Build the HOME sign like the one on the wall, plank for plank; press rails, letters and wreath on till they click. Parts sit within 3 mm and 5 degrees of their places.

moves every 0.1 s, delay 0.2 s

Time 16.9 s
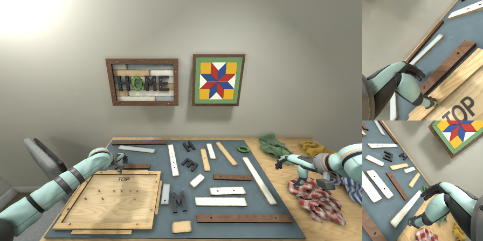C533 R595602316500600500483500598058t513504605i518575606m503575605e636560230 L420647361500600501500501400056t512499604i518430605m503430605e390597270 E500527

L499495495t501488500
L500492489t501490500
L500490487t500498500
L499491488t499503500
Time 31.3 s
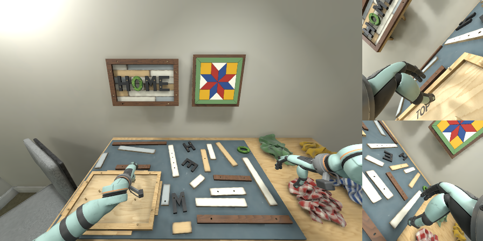C533 R595602316500600500483500598058t513504605i518575606m503575605e636560229 L443640343492593536506536407042t512488604i518433605m504433605e395614253 E500527

L500494501482500496500
L500495500487500497500
L499497499493500498500
hold
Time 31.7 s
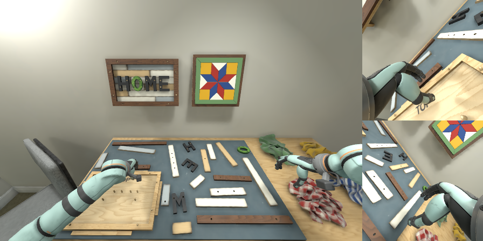C533 R595602316500600500483500598058t513504605i518575606m503575605e636560229 L443638343499600506508506400042t512488604i518433605m504433605e396609262 E500527

hold
B500501499
B500507491
B499518477
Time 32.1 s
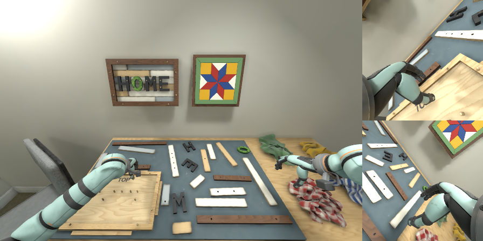C533 R595602316500600500483500598058t513504605i518575606m503575605e636560229 L443638343501600500507500400042t512488604i518433605m504433605e397608264 E500527

L497499499 B499530462
B499540450
B499548440
B500552434
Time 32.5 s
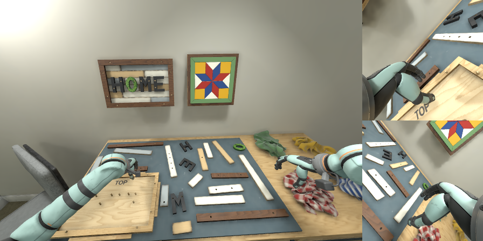C533 R594603316500600500483500598058t513504605i518575606m503575605e634560229 L442637343500600500508500400042t512488604i518433605m504433605e394608264 E500527

B500553432
B500550435
B500545443
B499537453
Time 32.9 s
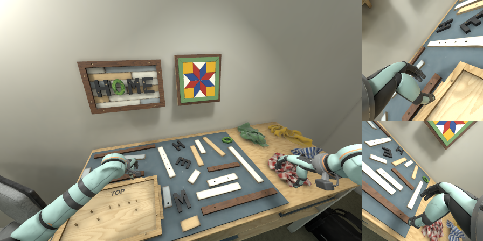C533 R595602316501600500483500598058t513504605i518575606m503575605e637560230 L443638344501600500508500400042t512488604i518433605m504433605e397608265 E500527

B499526466
B500514482
hold
hold
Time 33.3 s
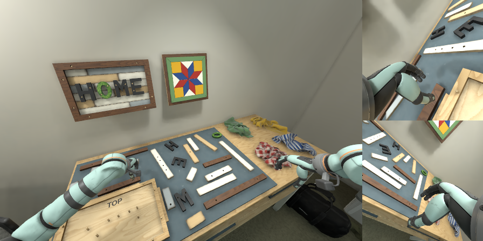C533 R596602316501600500483500598058t513504605i518575606m503575605e638560229 L444638343501600500508500400042t512488604i518433605m504433605e399608265 E500527

hold
hold
hold
hold
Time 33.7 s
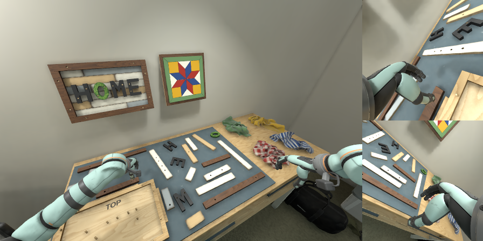C533 R595602316500600500483500598058t513504605i518575606m503575605e636560229 L443638343500600500508500400042t512488604i518433605m504433605e396608264 E500527

hold
hold
hold
L487498495500506500500t501503500i500497500m500497500
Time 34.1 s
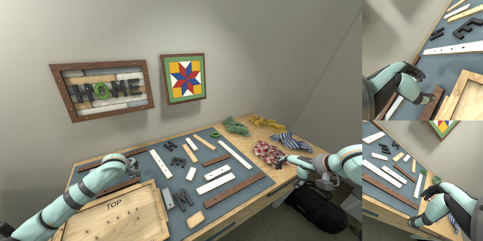C533 R595602316500600500483500598058t513504605i518575606m503575605e637560229 L443638343501600500508500400042t512488604i518433605m504433605e397608264 E500527

L472499491500513500500
L459500487500519499500
L448499484500525499500t500501500
L443499483501527499500
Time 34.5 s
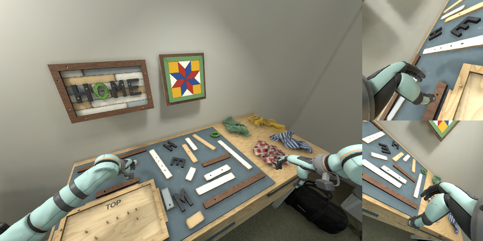C533 R595602316500600500483500598058t513504605i518575606m503575605e636560229 L437638341500600500498500400046t513490604i518431605m503431605e390606260 E500527

L442499484501527499500e473470471
L442498484500528500500e482477478
L443498484501528501500e489485485
L444498483501528500500e495492492
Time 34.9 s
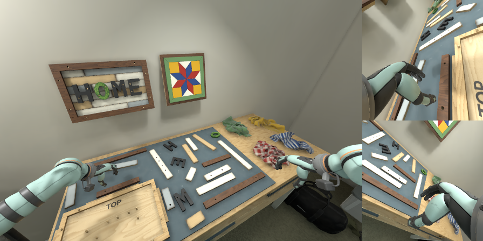C533 R595602316500600500483500598058t513504605i518575606m503575605e637560229 L414638335502600500459501409048t513491604i518430605m503430605e376592246 E500527

L444500483501528500500
L449505484501524500500
L456510486500518500500
L468513490499511501500
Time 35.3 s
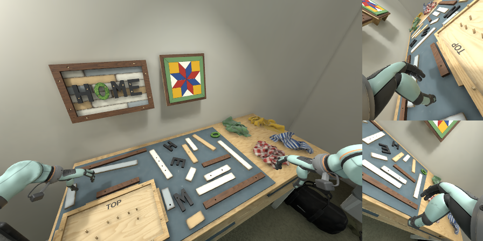C533 R595602316500600500483500598058t513504605i518575606m503575605e637560229 L388638328502600501425502434048t513491604i518430605m503430605e372588242 E500527

L481513493
L492507496
L499501498500501501500
hold
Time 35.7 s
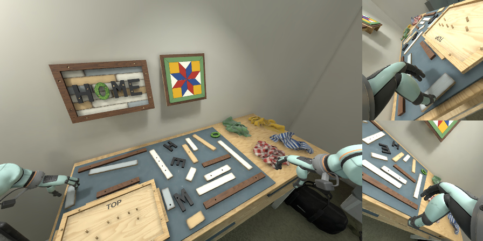C533 R595602316500600500483500598058t513504605i518575606m503575605e637560229 L373644323503600501415503448048t513491604i518430605m503430605e374589246 E500527

L501499499
hold
hold
hold
hold
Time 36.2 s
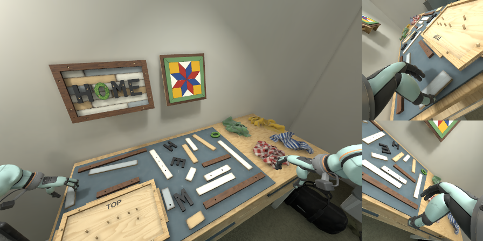C533 R595602316500600500483500598058t513504605i518575606m503575605e637560229 L372644323502600501414502448048t513491604i518430605m503430605e374590246 E500527

L501499499
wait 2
L500501501
L500504502500499500500
L500505502
L500505501
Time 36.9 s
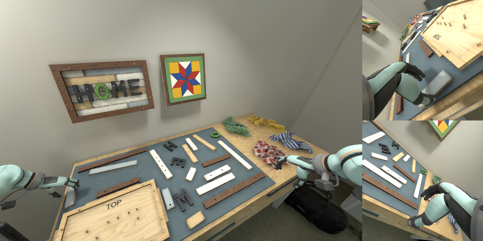C533 R595602316500600500483500598058t513504605i518575606m503575605e637560229 L372645324502600501414502448048t513491604i518430605m503430605e375590246 E500527

L500507500
L501507500
L500506499
L500505499
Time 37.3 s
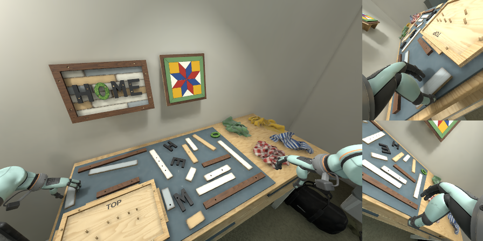C533 R595602316500600500483500598058t513504605i518575606m503575605e637560229 L372649324502600501415502448048t513491604i518430605m503430605e376592248 E500527

L500503499
L500502499
hold
hold
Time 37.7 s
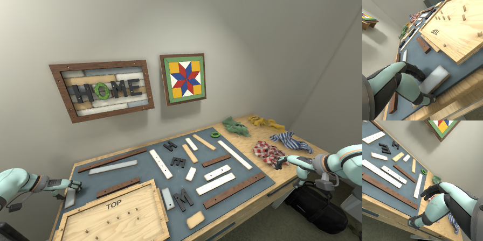C533 R595602316500600500483500598058t513504605i518575606m503575605e637560229 L372651324502600501415502448048t513491604i518430605m503430605e377593249 E500527

L501498499t500497500i500503500m500502500
L501497499t500494500i500505500m500505500
L500497500i500505500
Lt500495500i500505500m500505500
Lt500496500i500505500m500505500
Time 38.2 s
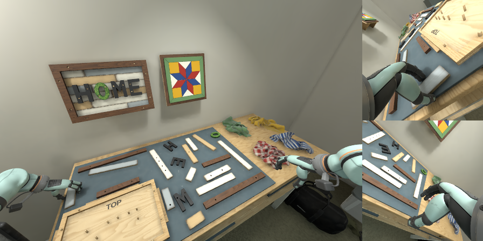C533 R595602316500600500483500598058t513504605i518575606m503575605e637560229 L372651324502600501415502448044t513489604i518433605m503432605e377593248 E500527

Lt500496500m500505500
Lt500496500i500504500m500505500
Lt500501500i500504500m500502500
Lt500498500i500501500
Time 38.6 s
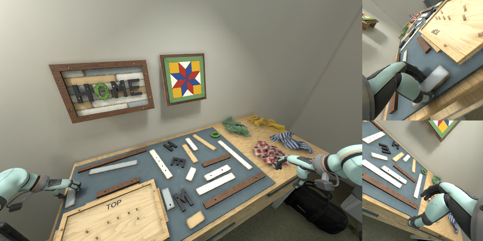C533 R595602316500600500483500598058t513504605i518575606m503575605e637560229 L372651324502600501415502448033t513484605i518438605m504438605e377593249 E500527

Lt500492498i500503499m500502499
Lt501486497i500505499m500503499
Lt501485497i500507499m500504499
Li500509498m500505498
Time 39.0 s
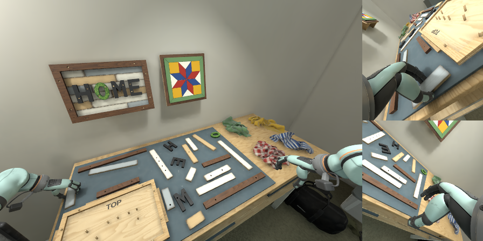C533 R595602316500600500483500598058t513504605i518575606m503575605e637560229 L372651324502600501415502448032t513484605i518440605m503440605e377593249 E500527

hold
hold
Lm500505499
Li499507499
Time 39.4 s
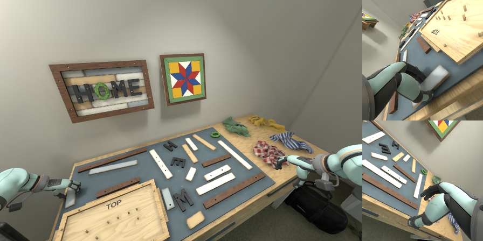C533 R595602316500600500483500598058t513504605i518575606m503575605e637560229 L372651324502600501415502448030t513482604i518440605m503440605e377593249 E500527

hold
hold
Lt500487497
hold
